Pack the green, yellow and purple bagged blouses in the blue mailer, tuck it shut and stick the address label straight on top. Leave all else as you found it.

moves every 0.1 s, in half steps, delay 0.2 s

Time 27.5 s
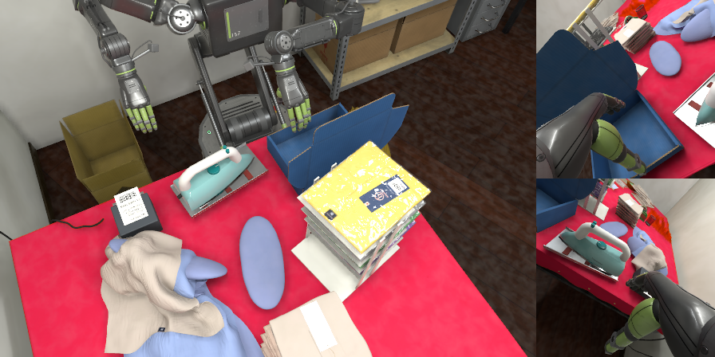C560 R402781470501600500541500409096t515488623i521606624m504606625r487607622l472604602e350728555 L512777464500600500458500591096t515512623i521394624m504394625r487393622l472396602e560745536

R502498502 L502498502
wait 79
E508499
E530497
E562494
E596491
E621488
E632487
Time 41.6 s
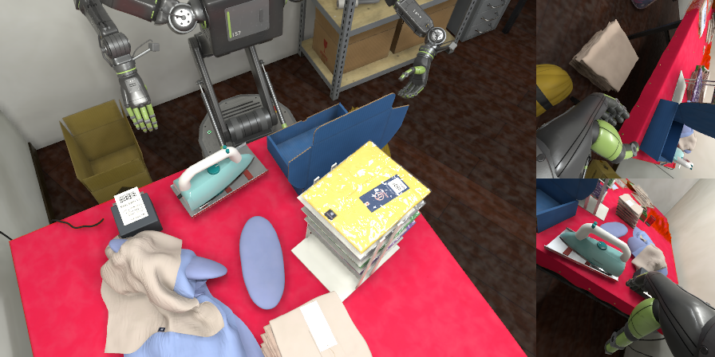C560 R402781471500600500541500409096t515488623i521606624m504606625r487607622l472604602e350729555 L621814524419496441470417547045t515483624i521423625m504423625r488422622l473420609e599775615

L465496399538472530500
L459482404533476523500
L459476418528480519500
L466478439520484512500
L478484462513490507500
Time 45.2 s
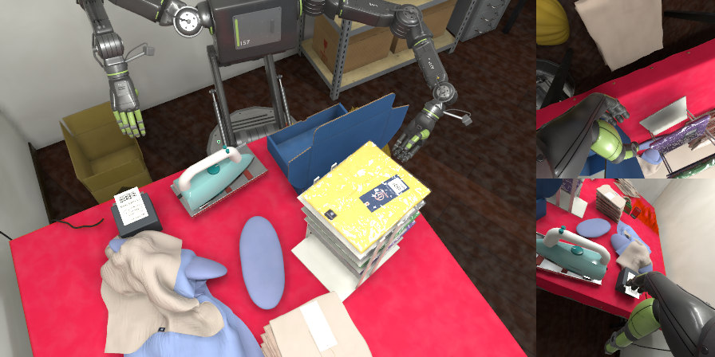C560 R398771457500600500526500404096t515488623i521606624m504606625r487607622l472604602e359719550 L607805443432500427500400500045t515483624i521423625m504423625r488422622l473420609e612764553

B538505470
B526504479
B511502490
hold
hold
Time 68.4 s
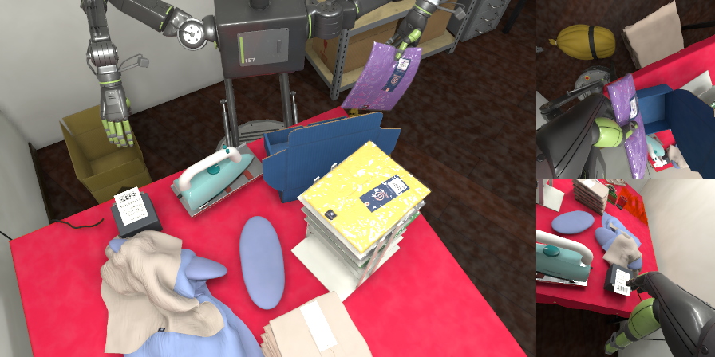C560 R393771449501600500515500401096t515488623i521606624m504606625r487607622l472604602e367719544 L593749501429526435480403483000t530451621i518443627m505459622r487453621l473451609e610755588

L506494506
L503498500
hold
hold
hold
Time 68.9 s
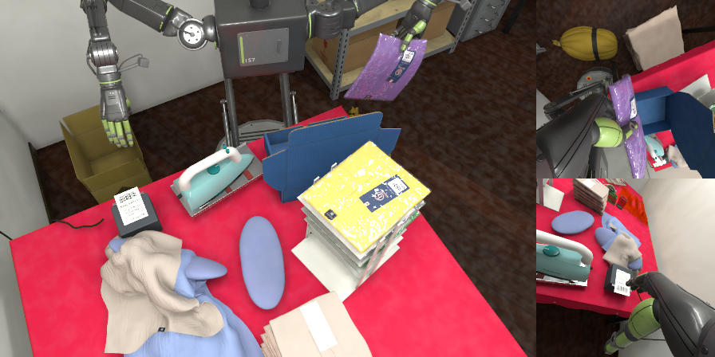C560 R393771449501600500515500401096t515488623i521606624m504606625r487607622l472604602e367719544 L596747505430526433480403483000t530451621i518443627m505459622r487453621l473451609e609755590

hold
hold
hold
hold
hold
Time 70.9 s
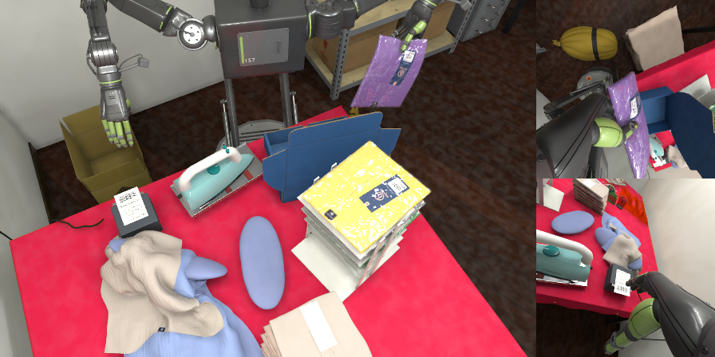C560 R393771449501600500515500401096t515488623i521606624m504606625r487607622l472604602e367719544 L596747505430526433480403483000t530451621i518443627m505459622r487453621l473451609e609755590

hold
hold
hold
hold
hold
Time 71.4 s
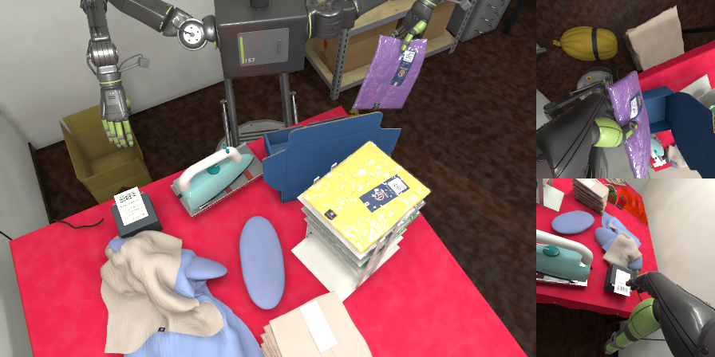C560 R393771449501600500515500401096t515488623i521606624m504606625r487607622l472604602e367719544 L596747505430526433480403483000t530451621i518443627m505459622r487453621l473451609e609755590

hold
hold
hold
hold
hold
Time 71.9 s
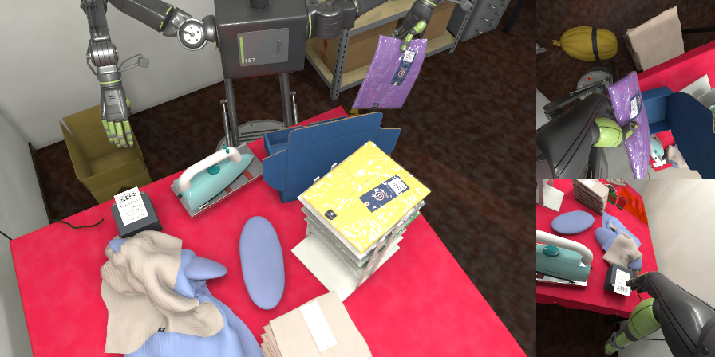C560 R393771449501600500515500401096t515488623i521606624m504606625r487607622l472604602e367719544 L596747505430526433480403483000t530451621i518443627m505459622r487453621l473451609e609755590

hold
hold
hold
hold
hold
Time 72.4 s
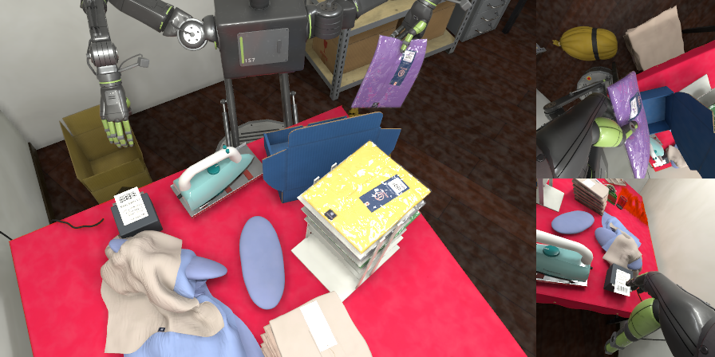C560 R393771449501600500515500401096t515488623i521606624m504606625r487607622l472604602e367719544 L596747505430526433480403483000t530451621i518443627m505459622r487453621l473451609e609755590

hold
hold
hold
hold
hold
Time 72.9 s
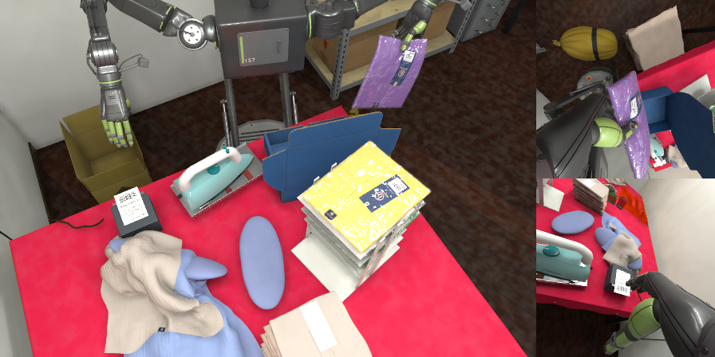C560 R393771449501600500515500401096t515488623i521606624m504606625r487607622l472604602e367719544 L596747505430526433480403483000t530451621i518443627m505459622r487453621l473451609e609755590

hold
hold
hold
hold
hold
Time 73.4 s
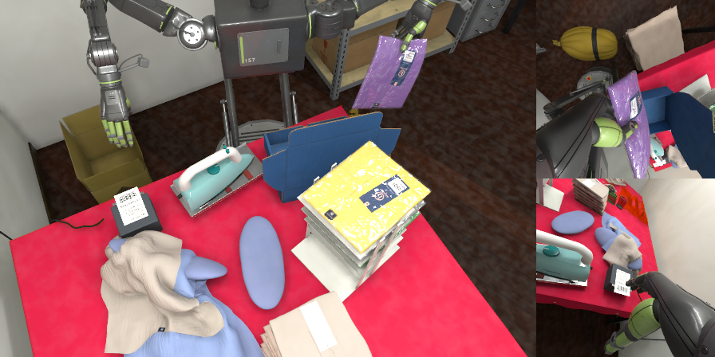C560 R393771449501600500515500401096t515488623i521606624m504606625r487607622l472604602e367719544 L596747505430526433480403483000t530451621i518443627m505459622r487453621l473451609e609755590

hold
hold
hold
L492498488501498501500
L482496476504498502500
L467494460508500503500
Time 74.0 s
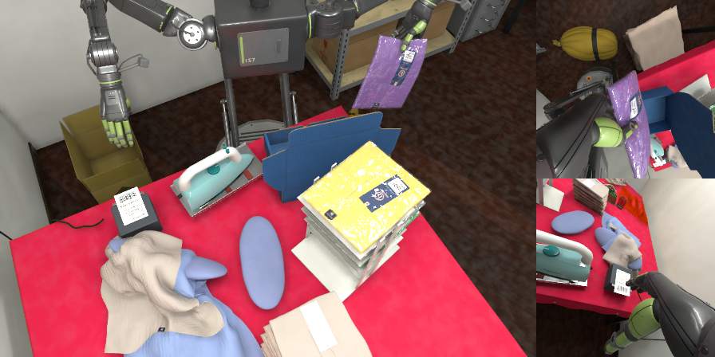C560 R393771449501600500515500401096t515488623i521606624m504606625r487607622l472604602e367719544 L596747505430526433480403483000t530451621i518443627m505459622r487453621l473451609e609755590

L453490445511500506500
L441486438514498506500
L432482435514496506500
L427478440514494506500
L422474447514492506500
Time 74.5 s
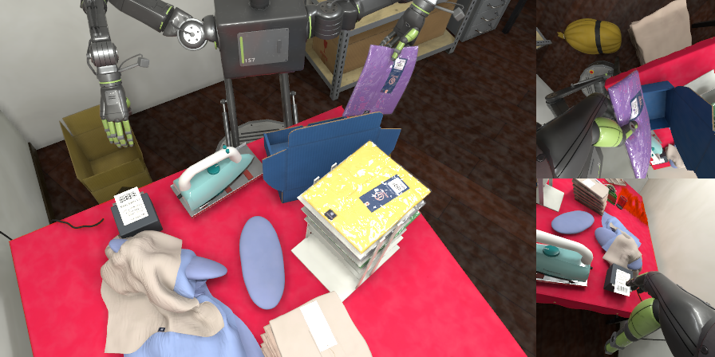C560 R394771449500600500515500401096t515488623i521606624m504606625r487607622l472604602e367719544 L585745492430530435485405473000t530451621i518443627m505459622r487453621l473451609e618750573

L418472454514490506500
L416470461511488506500e511502355
L412470468510486504500e496486363
L407472472511484503500e483472369
L406476479510480502500e472460380
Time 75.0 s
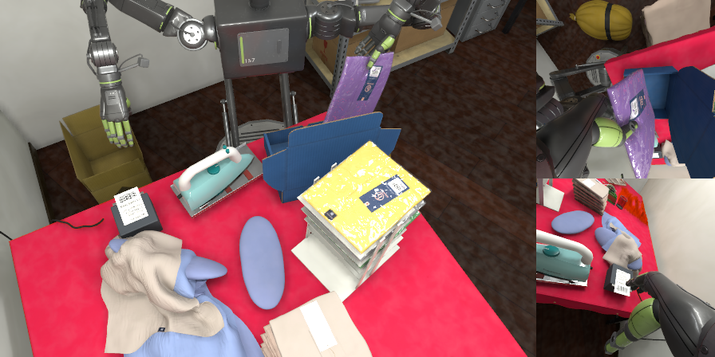C560 R394771449500600500515500401096t515488623i521606624m504606625r487607622l472604602e367719544 L565739481433534434492408461000t530451621i518443627m505459622r487453621l473451609e624751543

L404478483508476500500e459448387
L403478488506472497500e449432400
L404480492504468496500
L410482495503462494500
L418484492500458492500
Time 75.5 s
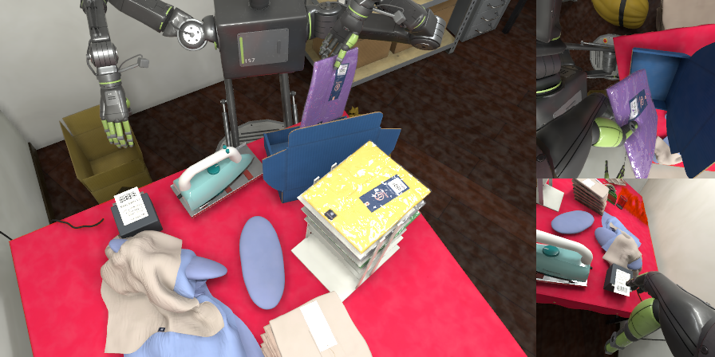C560 R393771449500600500515500401096t515488623i521606624m504606625r487607622l472604602e367719544 L539733475447541425500412452000t530451621i518443627m505459622r487453621l473451609e615738511

L432488490499456490500
L447496487496454490500
L465506484492452488500e436424497
L479514478490452490500e446432510
L495524474489454491500
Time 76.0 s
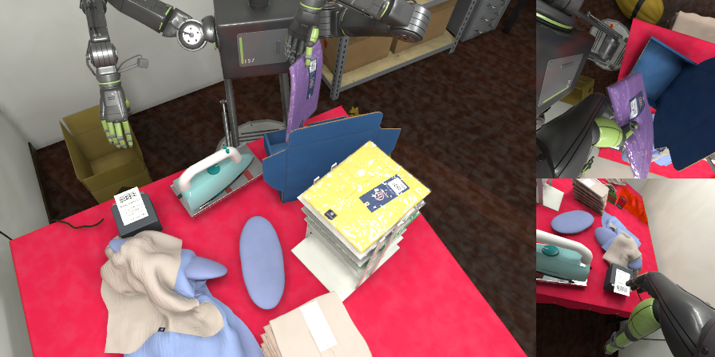C560 R393772449501600500515500401096t515488623i521606624m504606625r487607622l472604602e367719544 L519730471484545412511412453000t530451621i518443627m505459622r487453621l473451609e593715496

L504534469486454491500e458464502
L514542465486454491500e462464506
L519546462485456493500e463476496
L522550462486460494500e468494484
L525548465487464495500
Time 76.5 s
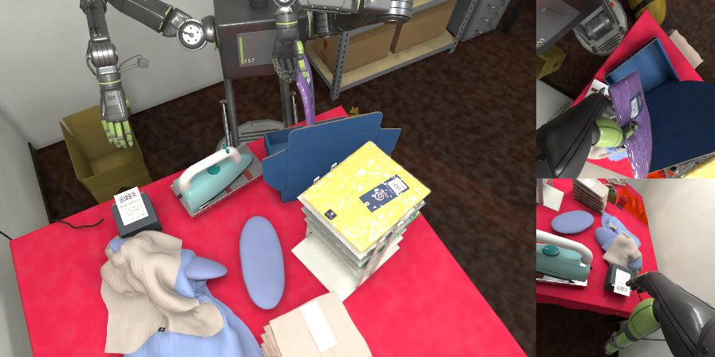C560 R393771449501600500515500401096t515488623i521606624m504606625r487607622l472604602e367719544 L519737463528534411520407470000t530451621i518443627m505459622r487453621l473451609e580702497

L522536474489474497500
L515524483492484497500
L507512493
L503502497499498501500
hold
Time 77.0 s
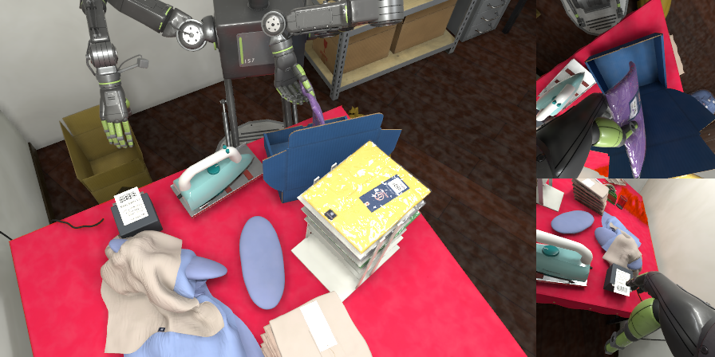C560 R393771449501600500515500401096t515488623i521606624m504606625r487607622l472604602e367719544 L525748456555523420522403487000t530451621i518443627m505458622r487453621l473451609e574702493

L501498501500500500500m500502498
hold
hold
L503498500
hold
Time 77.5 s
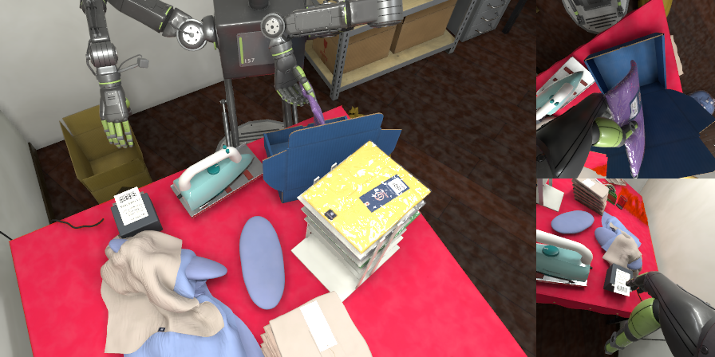C560 R393771449501600500515500401096t515488623i521606624m504606625r487607622l472604602e367719544 L525749455556523420523403487000t530451621i518443627m505457623r487453621l473451609e574702492

hold
hold
hold
hold
hold
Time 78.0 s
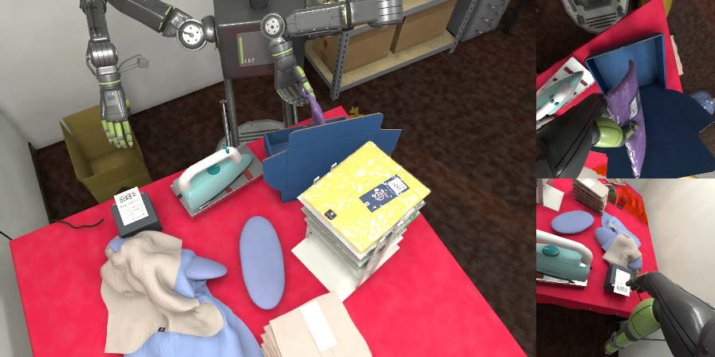C560 R393771449501600500515500401096t515488623i521606624m504606625r487607622l472604602e367719544 L525748455556523420523403487000t530451621i518442627m505457622r487453621l473451609e574702492

hold
hold
hold
hold
hold
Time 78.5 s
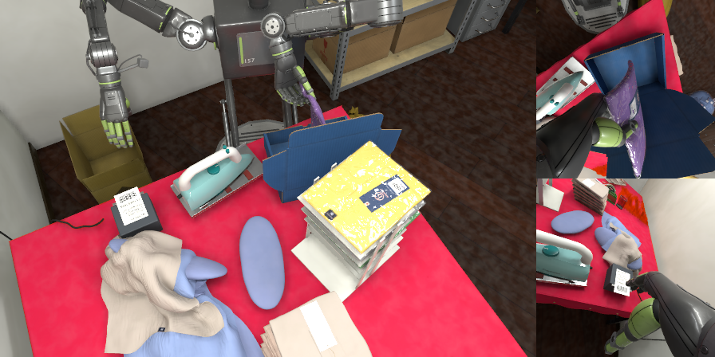C560 R393771449501600500515500401096t515488623i521606624m504606625r487607622l472604602e367719544 L525748455556523420522403487000t531451621i518443627m505457622r487453621l473451609e574702492

hold
hold
hold
hold
hold
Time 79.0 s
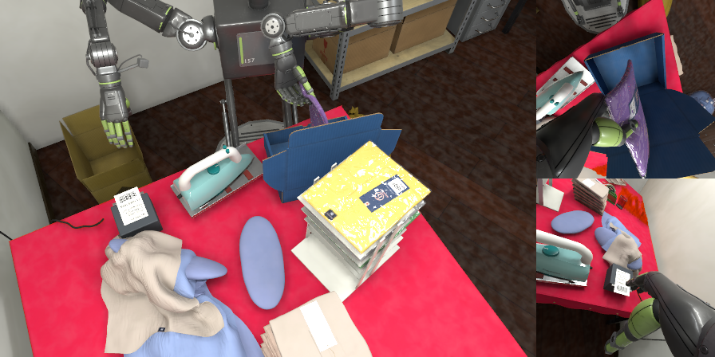C560 R393771449501600500515500401096t515488623i521606624m504606625r487607622l472604602e367719544 L525748455556523420522403487000t532450620i518444627m505457622r487453621l473451609e574702492

Lt488481490
hold
hold
hold
hold
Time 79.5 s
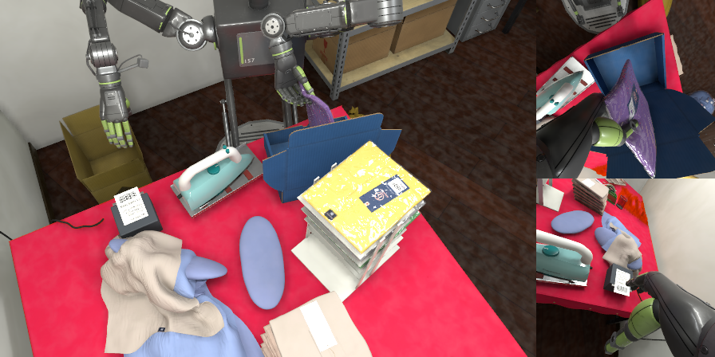C560 R393771449501600500515500401096t515488623i521606624m504606625r487607622l472604602e367719544 L525748455556523420522403488000t533450620i518446626m505458622r487453621l473451609e574702492

hold
hold
hold
hold
hold
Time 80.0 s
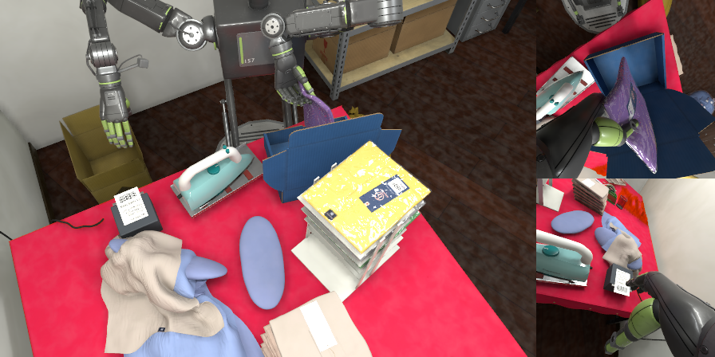C560 R393771449501600500515500401096t515488623i521606624m504606625r487607622l472604602e367719544 L525748455556523420522403488000t533450620i518447626m505458622r487453621l473451609e574702492

L508504503
L520512506
L532522511
L542530515
L546536517
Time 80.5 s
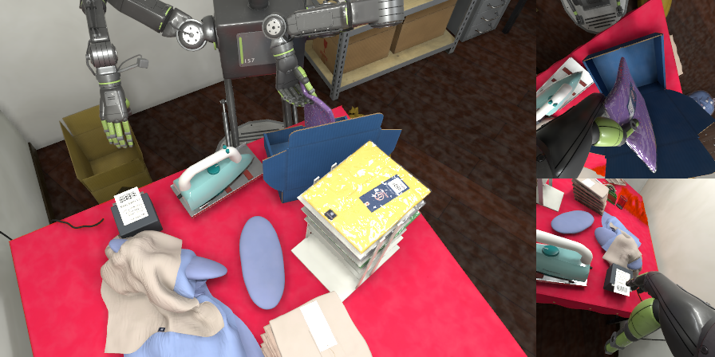C560 R393772449501600500515500401096t515488623i521606624m504606625r487607622l472604602e367719544 L527750456556523420522403488000t535449619i518448626m505458622r487453621l473451609e575702493

L549544517
L541552514
L530558508
L514562500501498501500e502524482
L500562494504496504500e489524471
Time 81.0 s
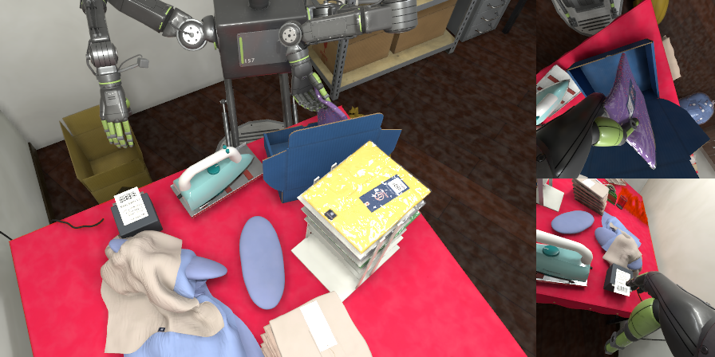C560 R393771449501600500515500401096t515488623i521606624m504606625r487607622l472604602e367719544 L539763460556523420522403488000t535448619i518447626m505459621r487453621l473451609e586710493

L483558488505494509500e480526464
L474556481505494511500
L467552477508494517500
L462550475511494523500
L462552475512494527500
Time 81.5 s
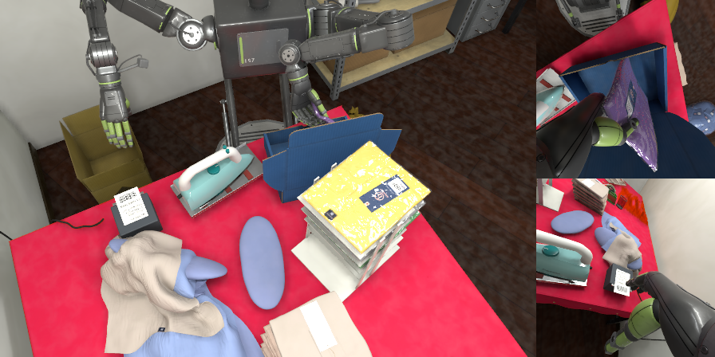C560 R393772449501600500515500401096t515488623i521606624m504606625r487607622l472604602e367719544 L536778457557528423528405486000t535449619i518447626m505459621r487453621l473451609e583716486

L465554475513494531500
L468554475516494534500
L469552477516494537500e526550495
L474552478516494540500e532552502
L479552481516496540500e537558507
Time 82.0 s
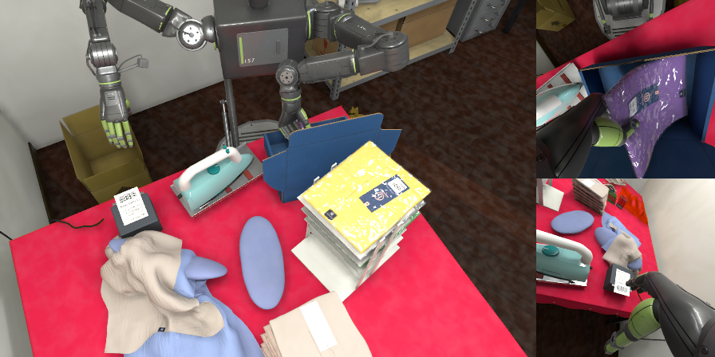C560 R393771449501600500515500401096t515488623i521606624m504606625r487607622l472604602e367719544 L526793450552551432551417478000t534450620i518447626m505459621r487453621l473451609e583729480

L485546484513496537500e538556511
L488540487512496533500e529552511
L490530490509498524500e522538509
L494518494505500517500e517524509
L499508499503500509500e507512504
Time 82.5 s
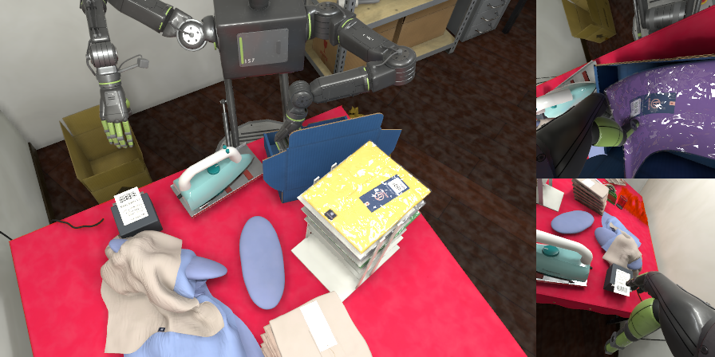C560 R393771449501600500515500401096t515488623i521606624m504606625r487607622l472604602e367719544 L520808445534574442577443471000t534451620i518447626m505459621r487453621l473451609e592743481

L500502500501500504500e501504501
hold
hold
L503498503
hold
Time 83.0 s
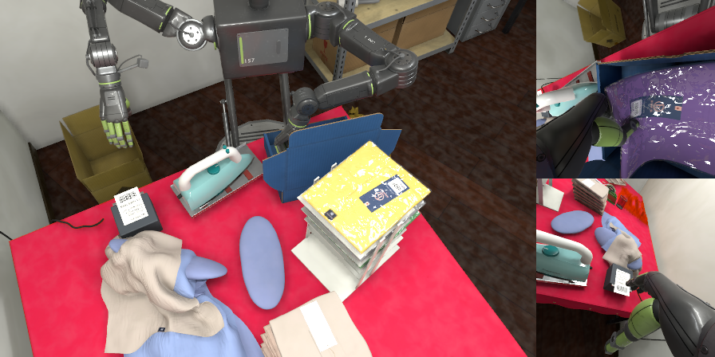C560 R393772449501600500515500401096t515488623i521606624m504606625r487607622l472604602e367719544 L519811444528578444581450470000t534451620i518447626m505459621r487453621l473451609e594746482

hold
hold
hold
hold
hold
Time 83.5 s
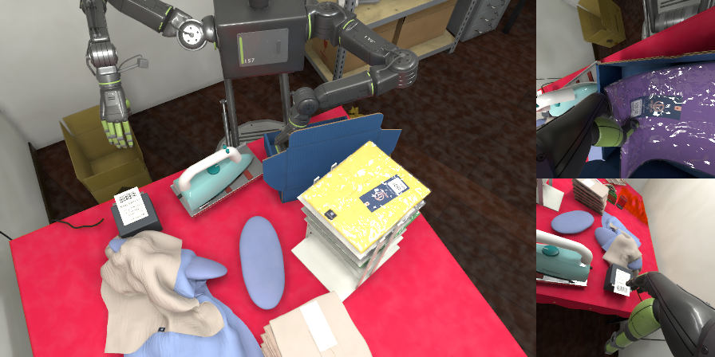C560 R393772449501600500515500401096t515488623i521606624m504606625r487607622l472604602e367719544 L519811445528578444581450470000t533451620i518446626m505459621r487453621l473451609e594746482

hold
hold
hold
hold
hold
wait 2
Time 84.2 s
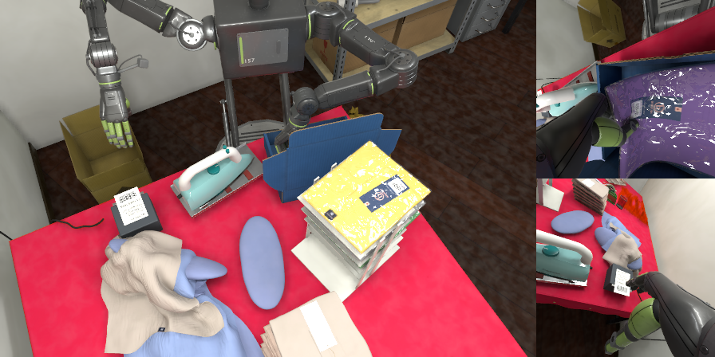C560 R393771449501600500515500401096t515488623i521606624m504606625r487607622l472604602e367719544 L519811445528578444581450470000t533451620i518445626m505459621r487453621l473451609e594746482

hold
hold
hold
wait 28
Lt490480490
Lt488488494i502514494m500495501r499495501l498495501
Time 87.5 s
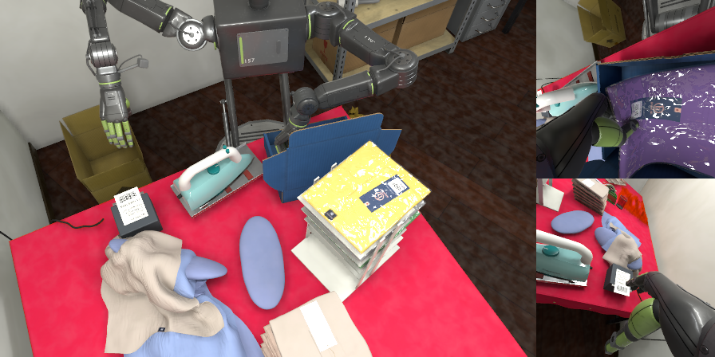C560 R393771449501600500515500401096t515488623i521606624m504606625r487607622l472604602e367719544 L519811445528578444581450470000t533451620i518446626m505458621r487453621l473451609e594746482

Lt484509502i502495500m499483504r499482502l497486502
Lt482527504i502482500m499473504r499472502l499474500
Lt485528502i501479499m500472502r501480500
Lt492527500i500480498m500479499r502491498
Lt498511499i500487497m500489499r501494498l502492499
Lt500502500i500493498m500497500
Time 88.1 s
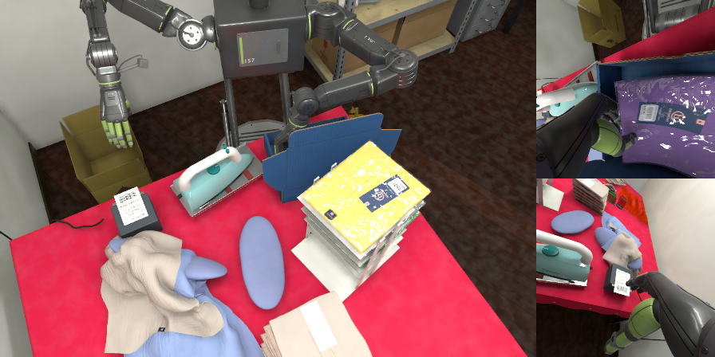C560 R393772449501600500515500401096t515488623i521606624m504606625r487607622l472604602e367719544 L519811445528578444581450470027t516473625i521430626m504432626r486429623l471428610e594746482

hold
Li500500501
Lt501499500i500502501m500501500
L500492503i500503501
L498482507i500504501
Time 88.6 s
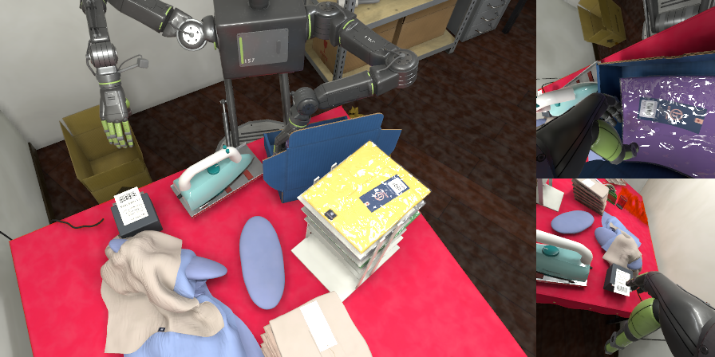C560 R393772449501600500515500401096t515488623i521606624m504606625r487607622l472604602e367719544 L519811445528578444581450470049t514484624i521417624m504422625r487423621l473421609e594746482

L497462514i500504500
L495442518500500497500i500504500
L504426521500504492500i500504500
L519420523498512483500
L545426518495522472500e502438523
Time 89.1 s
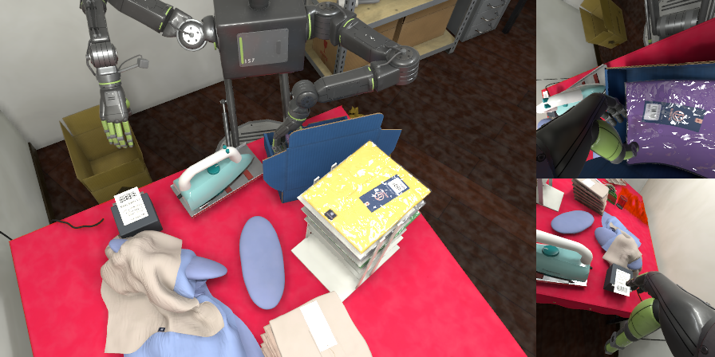C560 R393771449501600500515500401096t515488623i521606624m504606625r487607622l472604602e367719544 L518803447528578444581449470046t515483624i521421625m504423625r487423621l473420609e594742483

L570436513494530459500e508444528
L590442508494536450500i500499500e515456533
L600442507496540446500e523464539
L606440504497544448500e531468550
L607440503498546449500
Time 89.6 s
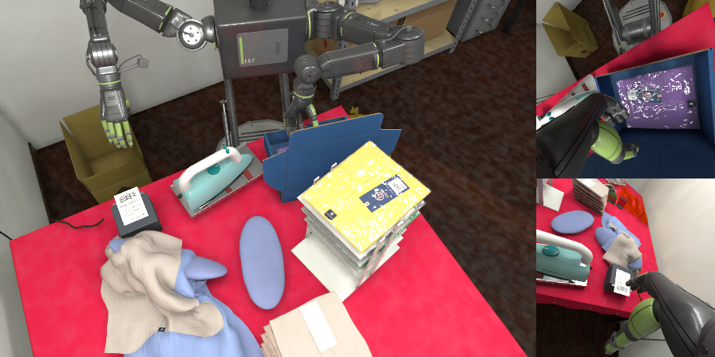C560 R393771449501600500515500401096t515488623i521606624m504606625r487607622l472604602e367719544 L531784451536566434554428457045t515483624i521424625m504423625r487423621l473420609e596729489

L612438504500546450500
L613438506503548453500
L616442503504548458500
L619448503505550462500
L623460502508550468500e555546607
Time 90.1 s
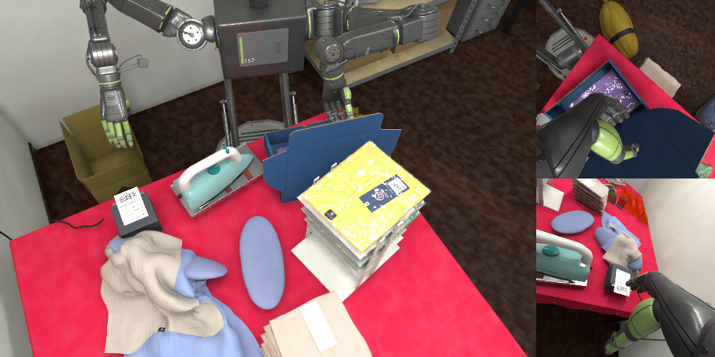C560 R393771449501600500515500401096t515488623i521606624m504606625r487607622l472604602e367719544 L560767452530549418495415448045t515483624i521423625m504423625r487423621l473420609e608725507

L627470500511552473500
L626488493510554485500
L623510485509556495500
L607536467507556510500
L585554447504554524500
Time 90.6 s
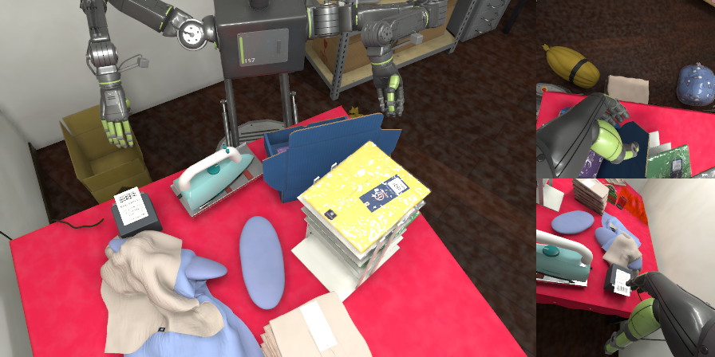C560 R393771449501600500515500401096t515488623i521606624m504606625r487607622l472604602e367719544 L592757452500550414450425456045t515483624i521423625m504423625r487423621l473420609e622739535

L549566426498546538500
L516572410492538549500
L488564398485528553500
L472554392482518553500e493492429
L462542396483510549500
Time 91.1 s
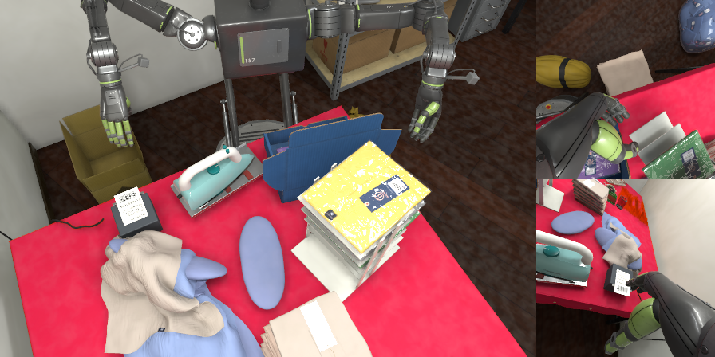C560 R394771449501600500515500401096t515488623i521606624m504606625r487607622l472604602e367719544 L607773435446538425460410483045t515483624i521423625m504423625r487423621l473420609e623748538

L460532403485506545500
L467524424488504534500
L479516449491502522500
L488508473494500511500
hold
